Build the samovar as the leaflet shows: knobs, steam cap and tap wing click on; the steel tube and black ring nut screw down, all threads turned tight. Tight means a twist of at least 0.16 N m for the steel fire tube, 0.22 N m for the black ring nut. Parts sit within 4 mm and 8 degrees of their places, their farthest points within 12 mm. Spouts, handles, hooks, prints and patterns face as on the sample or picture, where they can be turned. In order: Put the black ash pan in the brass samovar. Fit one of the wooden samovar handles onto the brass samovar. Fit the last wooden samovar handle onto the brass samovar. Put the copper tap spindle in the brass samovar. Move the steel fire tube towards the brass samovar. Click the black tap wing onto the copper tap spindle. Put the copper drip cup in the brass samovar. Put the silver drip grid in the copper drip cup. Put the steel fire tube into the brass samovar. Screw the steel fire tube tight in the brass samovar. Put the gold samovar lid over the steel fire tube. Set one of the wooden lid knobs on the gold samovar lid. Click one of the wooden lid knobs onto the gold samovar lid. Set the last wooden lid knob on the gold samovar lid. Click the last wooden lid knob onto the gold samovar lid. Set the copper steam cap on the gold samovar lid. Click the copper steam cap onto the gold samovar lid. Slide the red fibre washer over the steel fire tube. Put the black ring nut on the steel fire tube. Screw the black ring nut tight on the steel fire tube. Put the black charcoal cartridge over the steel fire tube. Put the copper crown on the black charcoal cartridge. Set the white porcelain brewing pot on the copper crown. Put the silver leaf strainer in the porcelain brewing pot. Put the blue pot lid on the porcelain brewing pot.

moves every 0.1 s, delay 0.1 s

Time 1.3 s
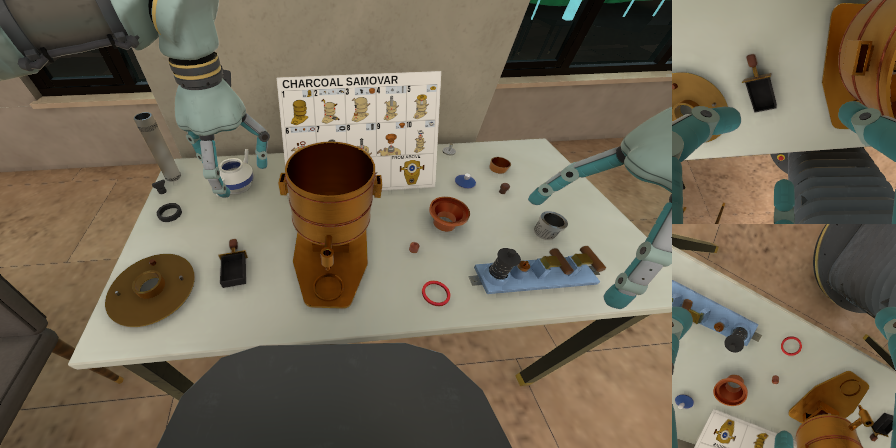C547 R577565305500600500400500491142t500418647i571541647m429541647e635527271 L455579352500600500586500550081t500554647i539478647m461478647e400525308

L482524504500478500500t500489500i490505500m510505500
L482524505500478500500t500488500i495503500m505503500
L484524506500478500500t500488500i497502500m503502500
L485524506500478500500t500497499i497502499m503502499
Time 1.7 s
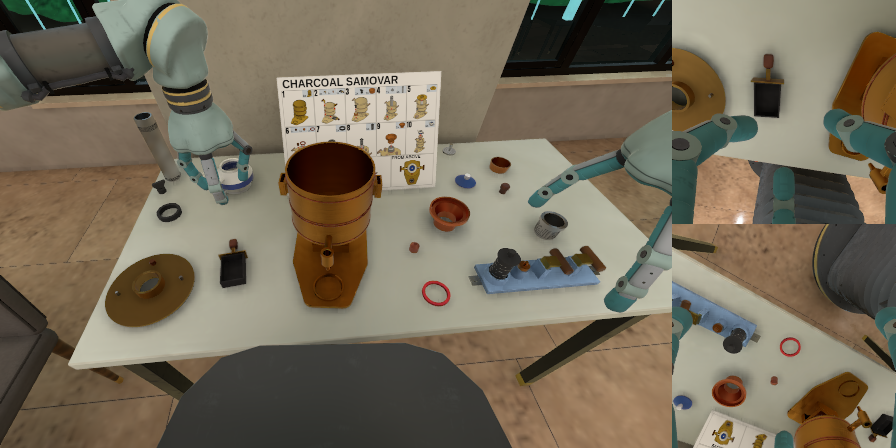C547 R577566304500600500400500490142t500418647i571541647m429541647e635528271 L448589354500600500566500575052t500540647i527485647m473485647e396532307

L486525507500478500500t500489496i484509493m516509493
L487525508501478500500t500495500i499500500m501500500
L489526508501478500500t500497501i503498501m497498501
L491527507500478500500t500500501i503498502m497498502
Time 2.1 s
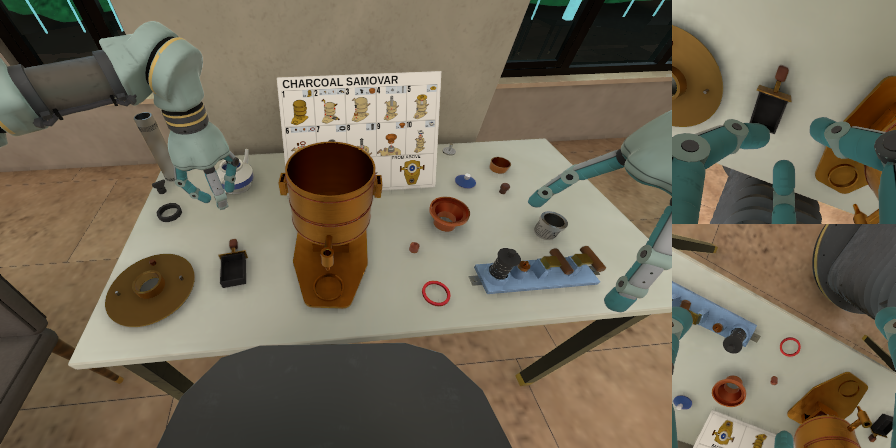C547 R577566304500600500400500490142t500418647i571541647m429541647e635527271 L443599357500600500543500590030t500529645i517490644m483490644e393539307

L493528506500478500500t500499500i504498501m496498501
L495528506500478500500t500499500
L496528505501478500500
L497529504501478500500
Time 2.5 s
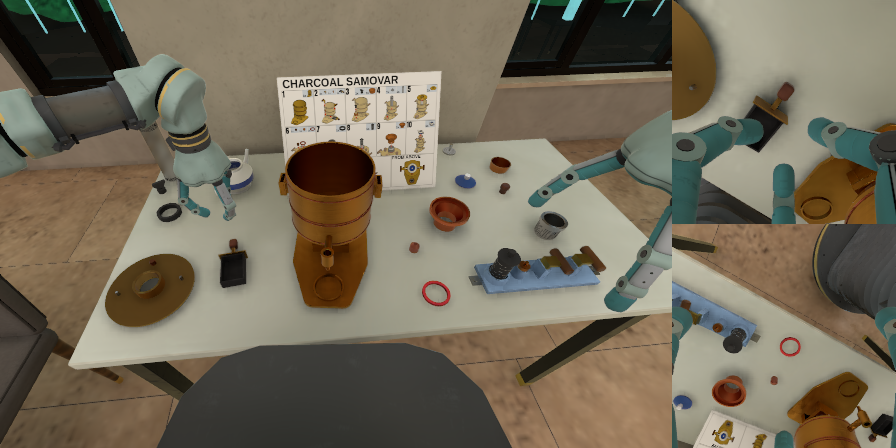C547 R577566304500600500400500490142t500418647i571541647m429541647e635527271 L441608359500600500519500598039t500529646i523487646m477487646e393546308

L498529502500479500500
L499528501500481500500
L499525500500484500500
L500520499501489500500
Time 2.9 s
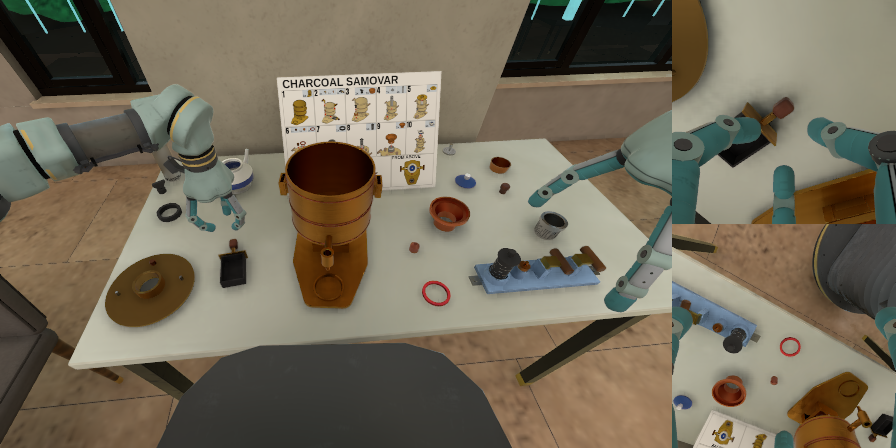C547 R577566304500600500400500490142t500418647i571541647m429541647e635527271 L440620361500600500489500599042t500529646i525486646m475486646e394554308

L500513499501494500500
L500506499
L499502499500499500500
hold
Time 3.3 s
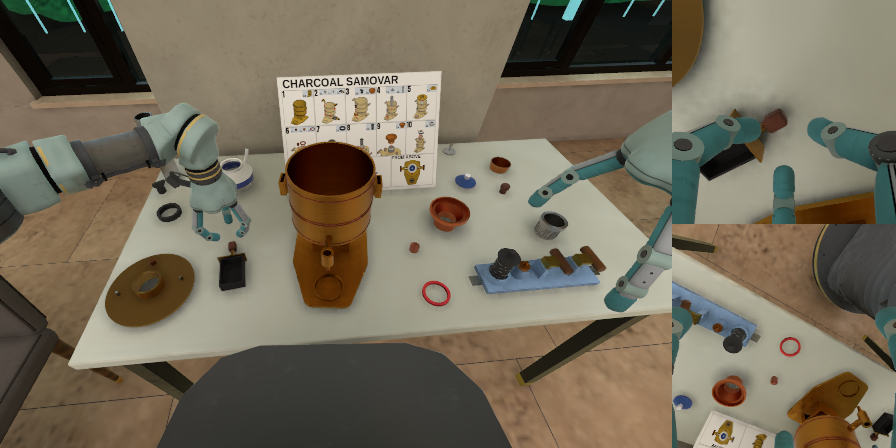C547 R577566304500600500400500490142t500418647i571541647m429541647e635527271 L440626361500600500479500598042t500529646i525486646m475486646e394558308

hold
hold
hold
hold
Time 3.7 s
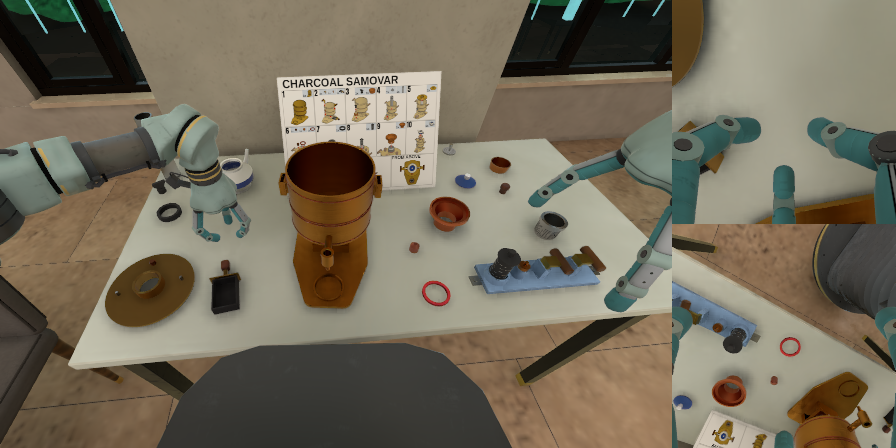C547 R577566304500600500400500490142t500418647i571541647m429541647e635527271 L439627361500600500478500598042t500529646i525486646m475486646e394558308

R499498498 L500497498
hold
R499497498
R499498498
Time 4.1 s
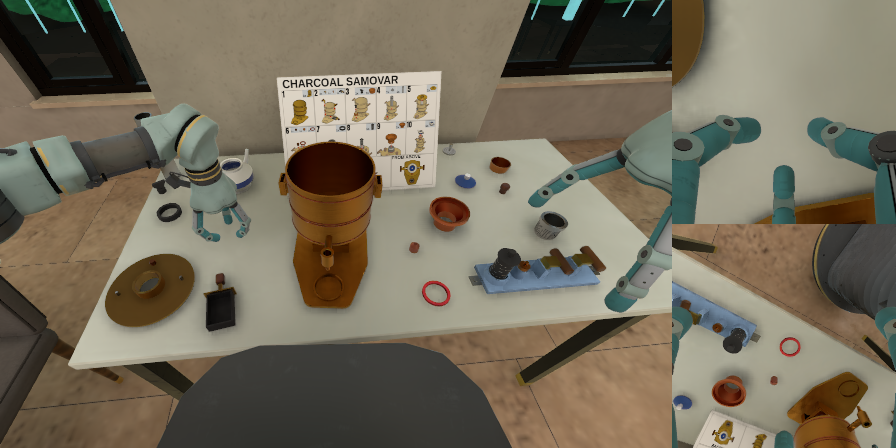C547 R577565304500600500400500490142t500418647i571541647m429541647e635527271 L440626361500600500478500598042t500529646i525486646m475486646e394558308

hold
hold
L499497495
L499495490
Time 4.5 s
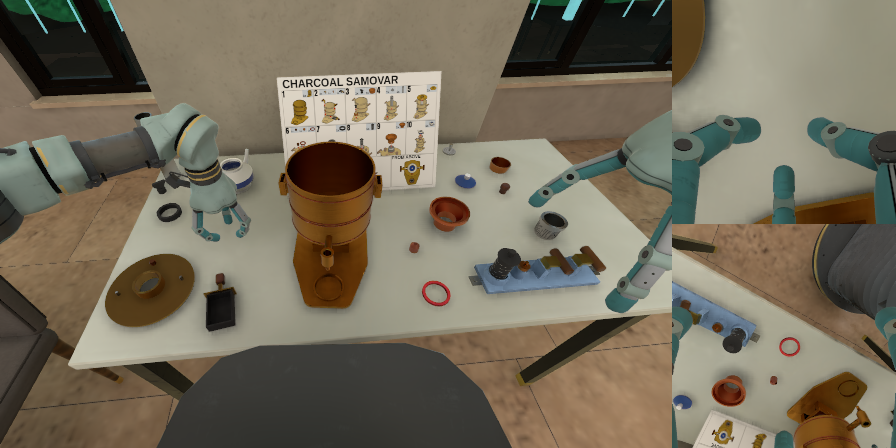C547 R577565304500600500400500490142t500418647i571541647m429541647e635527271 L440626361500600500478500598042t500529646i525486646m475486646e394558308

L498492480500499499500
L497489471500498499500
L496488461
L496489456500498500500
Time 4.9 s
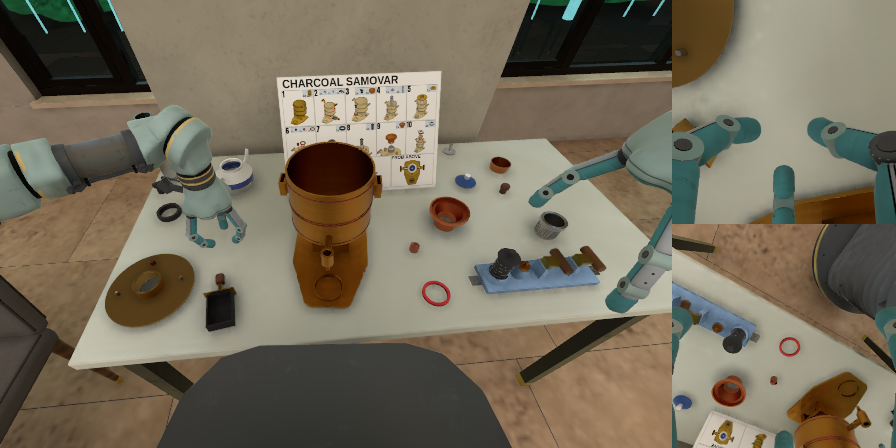C547 R577565304500600500400500490142t500418647i571541647m429541647e635527271 L439623354500600500477500597042t500529646i525486646m475486646e390557305

L497495458500498500500
L497502465499498500500
L498509476499498500500
L499512485
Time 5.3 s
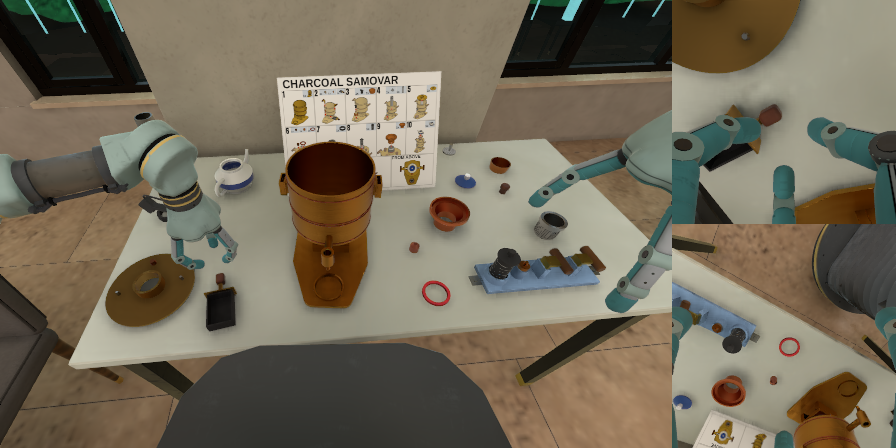C547 R577565304500600500400500490142t500418647i571541647m429541647e635527271 L438623340500600500475500597042t500529646i525486646m475486646e382557299

L500511493
L499508497
L499504498
hold
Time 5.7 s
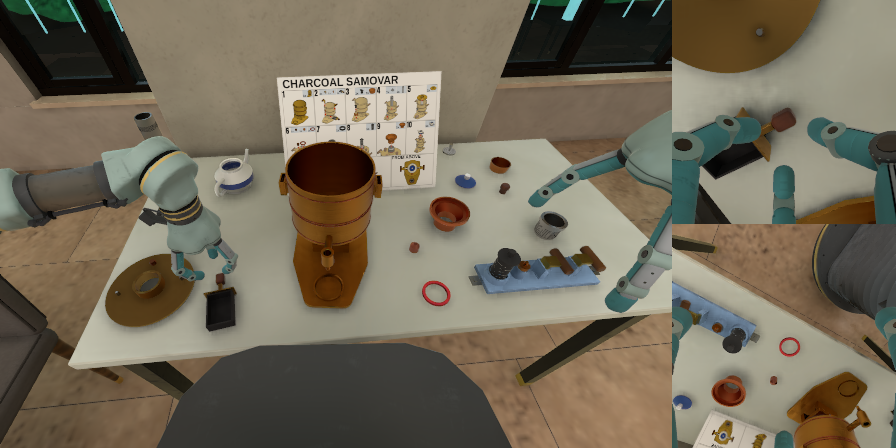C547 R577565304500600500400500490142t500418647i571541647m429541647e635527271 L438627337500600500474500597042t500529646i525486646m475486646e381559297

L500499499
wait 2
L500503500
L501508500
L501515500
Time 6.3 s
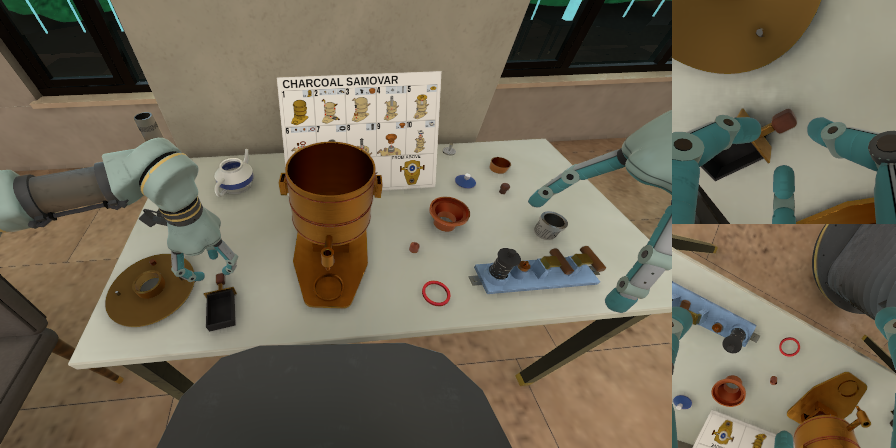C547 R577565304500600500400500490142t500418647i571541647m429541647e635527271 L438627337500600500474500597042t500529646i525486646m475486646e381560297

L501520500
L500521499
L500519499t500496500i497502500m503502500
L500514499i496502500m504502500
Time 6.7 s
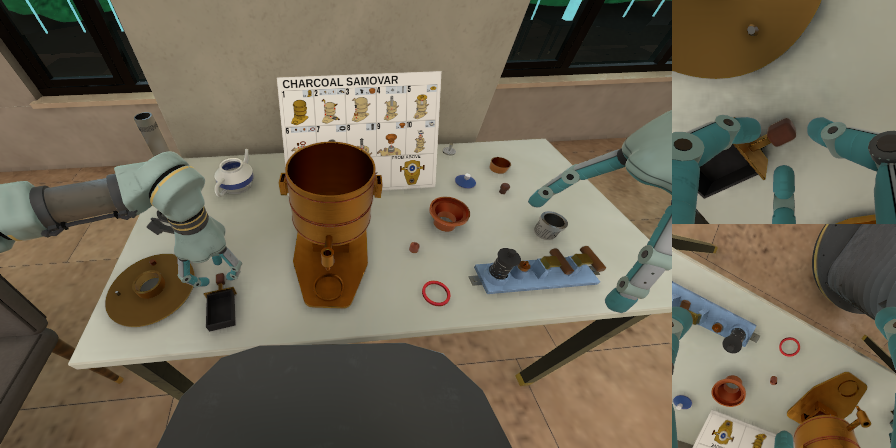C547 R577565304500600500400500490142t500418647i571541647m429541647e635527271 L438634338500600500474500597042t500529646i525486646m475486646e381564297

L500509499t500495500i496502500m504502500
Lt500496500i496502500m504502500
Lt500496500i496502500m504502500
Lt500496500i496503500m504503500
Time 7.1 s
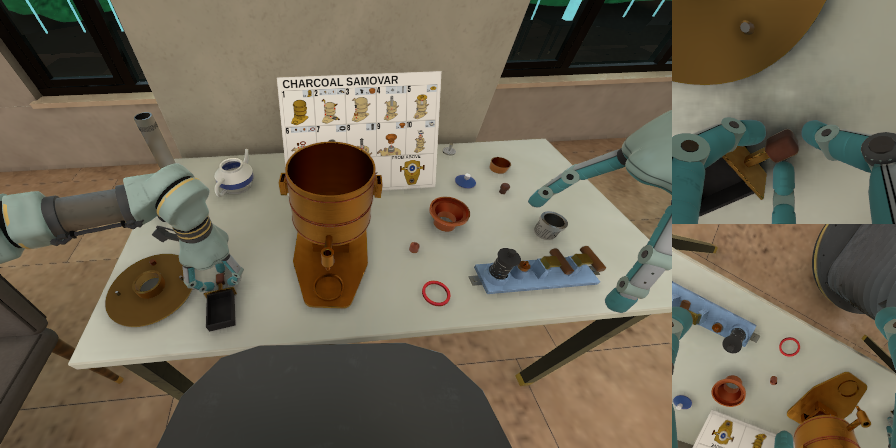C547 R577565304500600500400500490142t500418647i571541647m429541647e635527271 L438638337500600500474500597032t500524646i521488646m479488646e382566297

Lt500496500i496503500m504503500
Lt500496500i496503500m504503500
Lt500496500i496502500m504502500
Lt500495500i495502500m505502500
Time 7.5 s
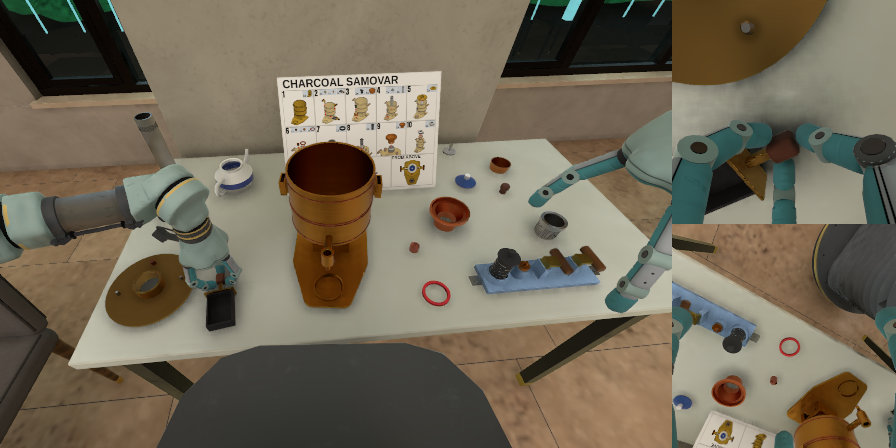C547 R577565304500600500400500490142t500418647i571541647m429541647e635527271 L438638337500600500474500597022t500519646i517491647m484491647e382566297

Lt500495498i493504497m507504497
Lt500487493i481511488m519511488
Lt500479487i471516478m528516478
Lt500478487i470516477m530516477
Li471514478
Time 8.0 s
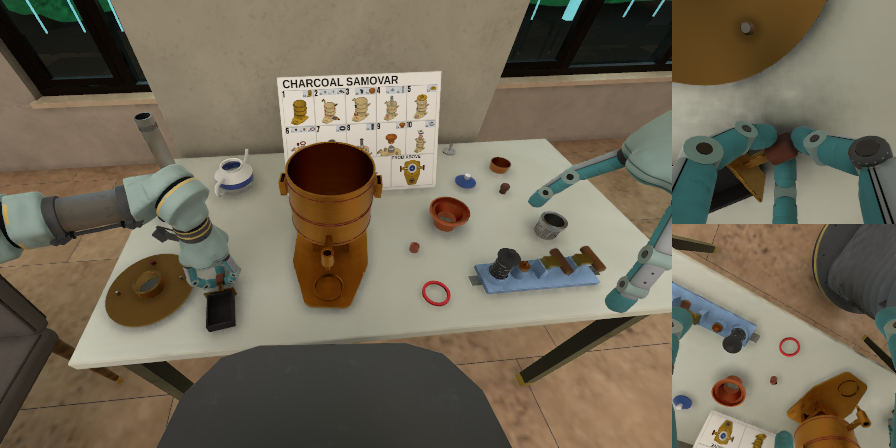C547 R577565304500600500400500490142t500418647i571541647m429541647e635527271 L438638337500600500474500597014t500514645i514494646m486494646e382566297

L500499499t500481488m529514479
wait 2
L500497499500501500500
L499494498
L499489495500504500500
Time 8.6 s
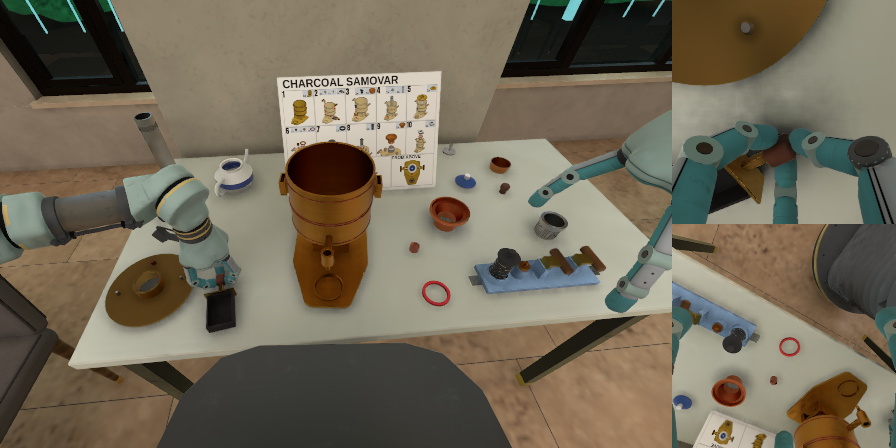C547 R577565304500600500400500490142t500418647i571541647m429541647e635527271 L438638337500600500474500597013t500513644i514494645m486494645e382566297

L498484490500506500500t500482489i470513478m530513478
L498480483500511500500
L498478475500515500500t500484491
L497479467500518500500
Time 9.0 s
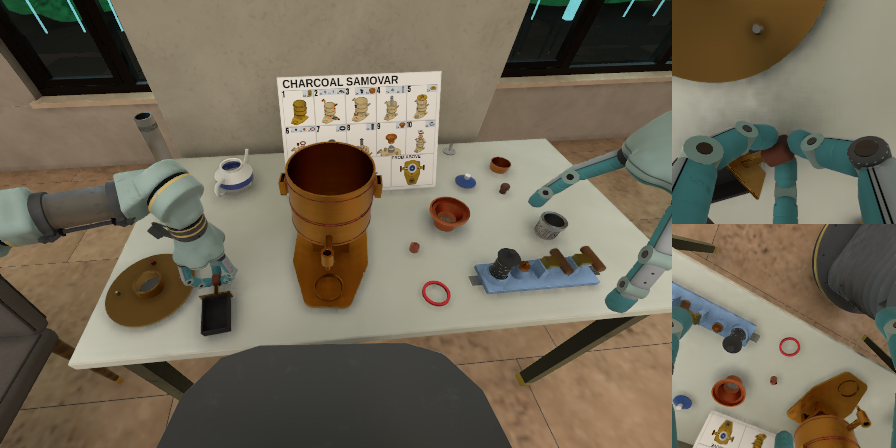C547 R577565304500600500400500490142t500418647i571541647m429541647e635527271 L438634334500600500481500598012t500511643i514494645m486494645e380563296

L497482462500520500500
L496486459500520500500
L496489458500520500500i469512478m531512477
L496492461499518500500
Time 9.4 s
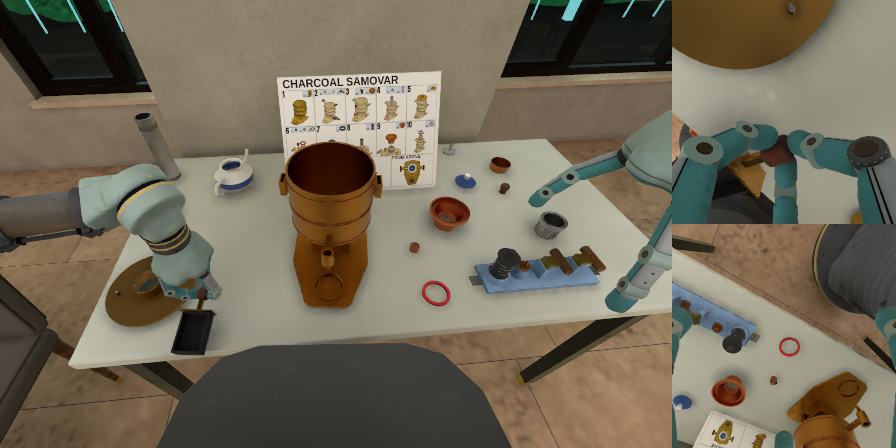C547 R577565304500600500400500490142t500418647i571541647m429541647e635527271 L437627322500600501505499600012t500511643i514494645m486494645e375559290

L497493467499516500500
L498495477499511500500
L499496485500507500500t500486492i468511477m532512476
L499498492
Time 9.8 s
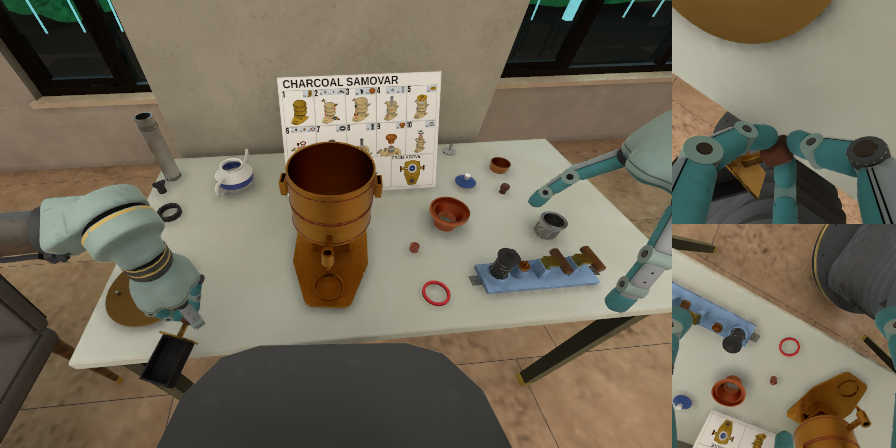C547 R577565304500600500400500490142t500418647i571541647m429541647e635527271 L436625310500600500525500597011t500511643i514494645m486493645e371557285

L499498496500502500500
L500498498499501500500
L500498499
Lt500487493m533512476
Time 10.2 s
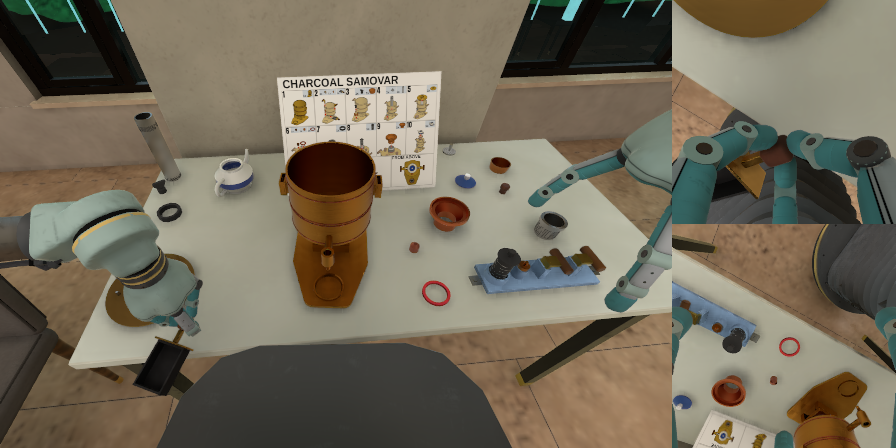C547 R577565304500600500400500490142t500418647i571541647m429541647e635527271 L435625308500600500529500596011t500511643i514493645m486493645e370557284

hold
B500494502
B501484504
B501472508
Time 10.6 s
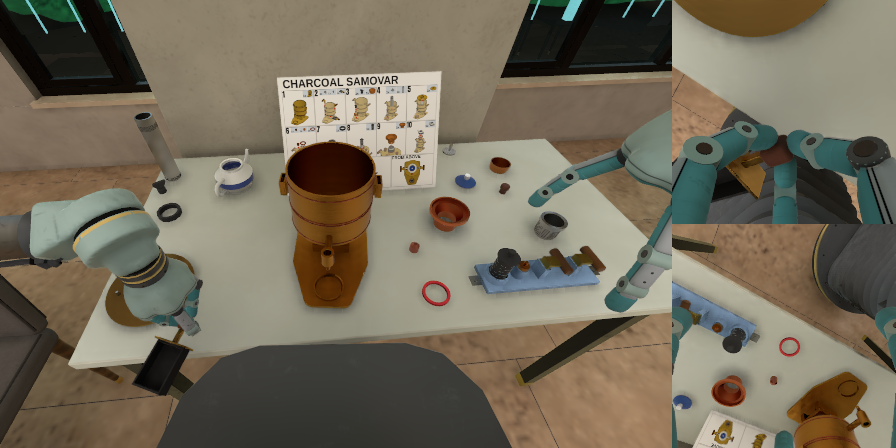C547 R577565304500600500400500490142t500418647i571541647m429541647e636527271 L436625308500600500529500596012t500511643i514493645m486493645e371557284

B502462511
Lt500488494i467511476m533512475 B502452514
B503444516
B504437518
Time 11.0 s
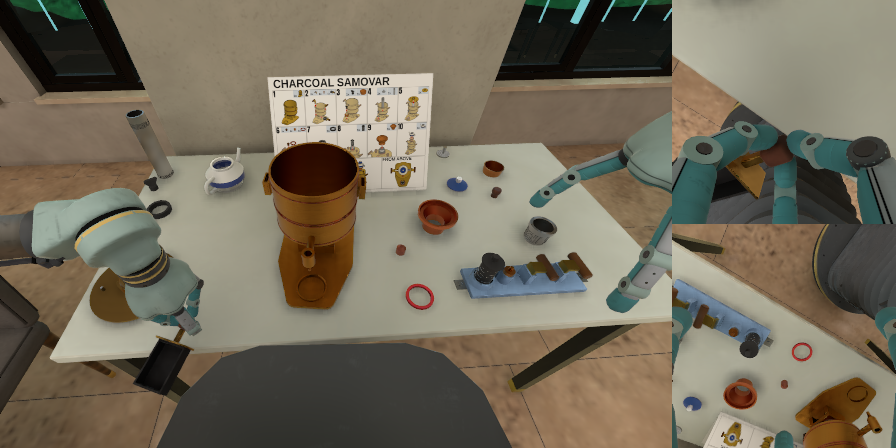C547 R577565304500600500400500491142t500418647i571541647m429541647e636528271 L436625308500600500529500596012t500511643i514493645m486493645e371557285

L500499499 B504433519
B504430520
B504430520
Lt500489494i467510476m533511475 B504432519
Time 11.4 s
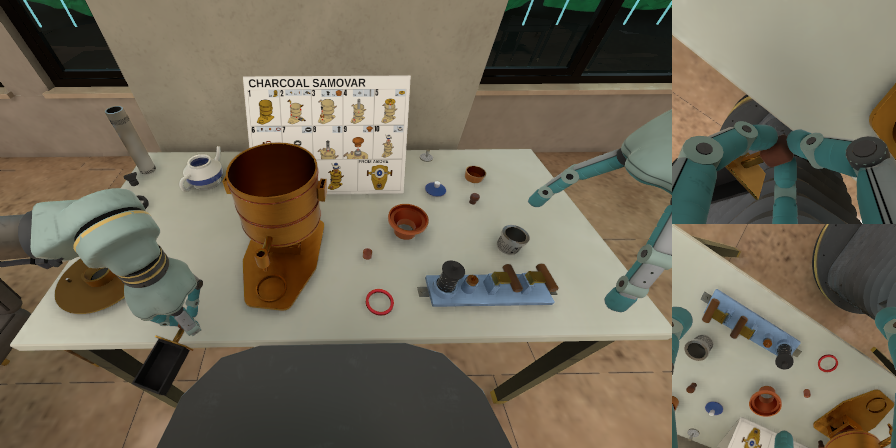C547 R577565304500600500400500491142t500418647i571541647m429541647e639527273 L436625308500600500529500596012t500511644i514493645m486493645e374557283

B504436518
B503441517
B503448515
B502458512
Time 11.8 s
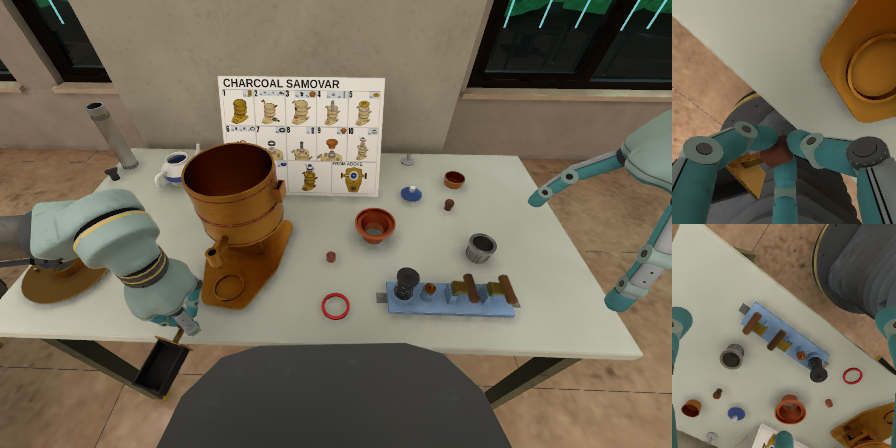C547 R576565304500600500400500490142t500418647i571541647m429541647e634527272 L435625308500600500529500596012t500511644i514493645m486493645e369557284

Lt500490495i467510477m533510476 B502468509
B501479506
B500490503
B499494502
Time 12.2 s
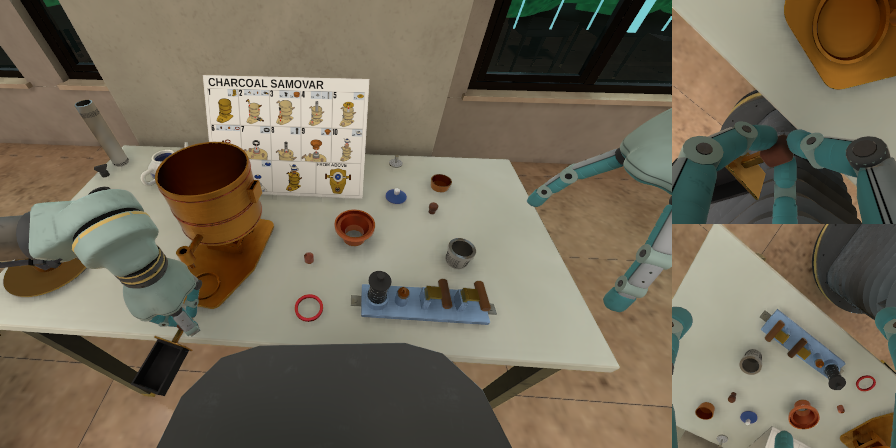C547 R576565304500600500400500490142t500418647i571541647m429541647e634527272 L435625308500600500529500596012t500511644i514493645m486493645e369557283

B498487504
Lt500491495i467509476m534510475 B496475507
B495463510
B494453513
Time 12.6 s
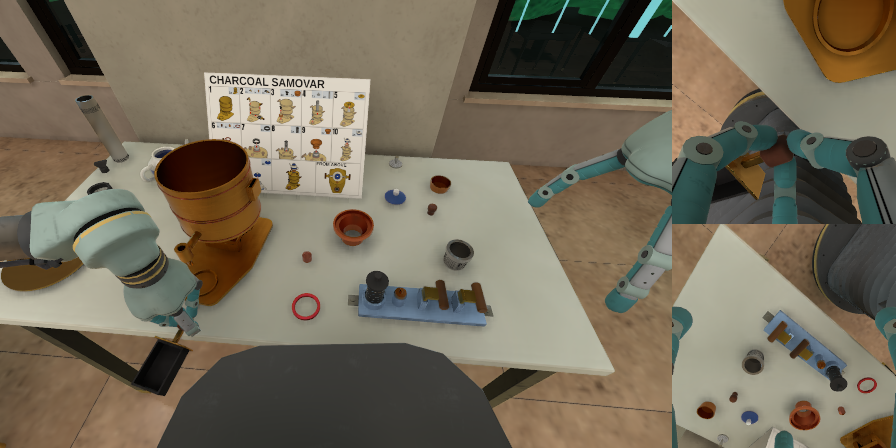C547 R577565304501600500400501490142t500418647i571541647m429541647e638527271 L437625308501600500529500596012t500511644i514493645m486493645e373557284

Lt500492496i467509477 B493444516
B492438518
B492434519
B492432520
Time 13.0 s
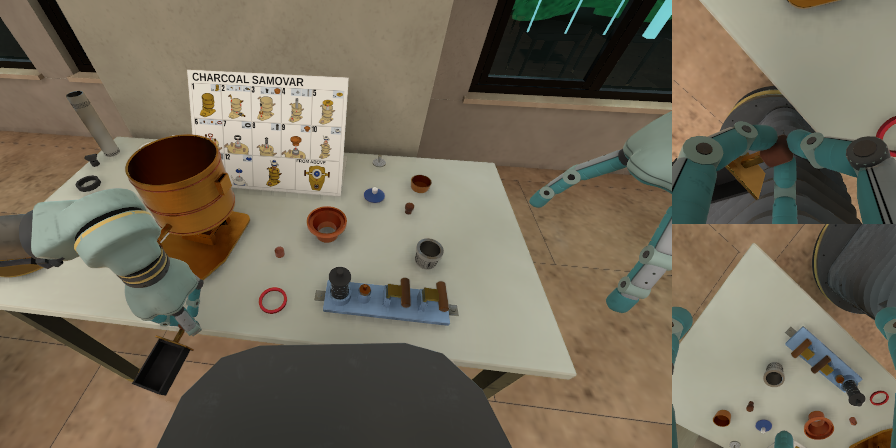C547 R577565304500600500400500491142t500418647i571541647m429541647e635527271 L436625308500600500529500596012t500511644i514493645m486493645e370557284

Lm534509475 B491431520
Li466508476 B491432519
Lt500493497 B492435518
B493441517
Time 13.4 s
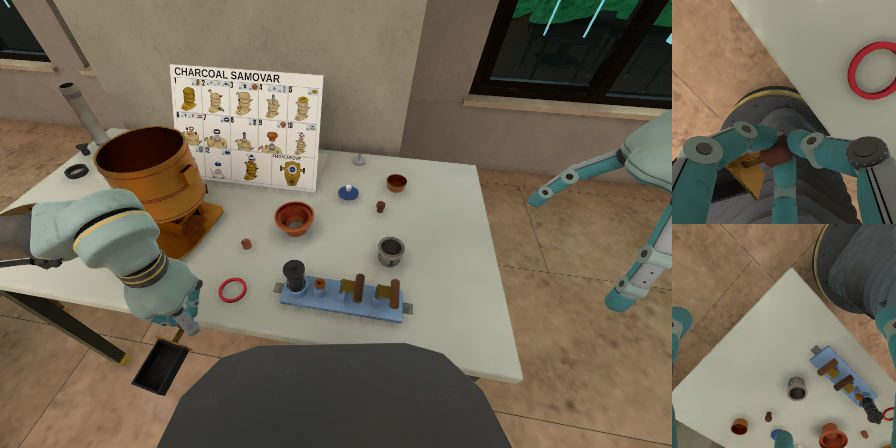C547 R577565304500600500400500490142t500418647i571541647m429541647e635527272 L435625308500600500529500596012t500511644i514493645m486493645e370557284

B494448515
B494457513
B495466510
B497477507
